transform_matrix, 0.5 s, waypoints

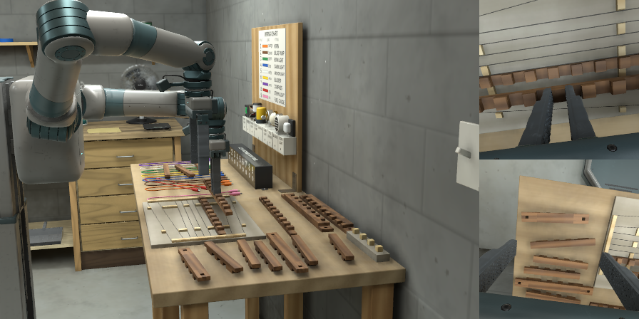R 429 -423 263, 0 0 -100, 0 100 0, 128. L 533 -26 95, 1 0 -100, 0 100 0, 20. Base. Camera 237 -1828 550, 20 96 -19, 98 -21 -1
right matrix: -1.000 -0.001 -0.003 0.429 -0.001 1.000 0.003 -0.423 0.003 0.003 -1.000 0.263; gripper: 0.128
left matrix: -1.000 -0.004 0.012 0.533 -0.004 1.000 -0.001 -0.026 -0.012 -0.001 -1.000 0.095; gripper: 0.020
base: 0.000 0.000 0.000

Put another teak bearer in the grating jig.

right matrix: -1.000 -0.001 -0.001 0.429 -0.001 1.000 0.002 -0.423 0.001 0.002 -1.000 0.263
left matrix: -1.000 -0.004 0.000 0.433 -0.004 1.000 0.001 -0.034 0.000 0.001 -1.000 0.058; gripper: 0.000
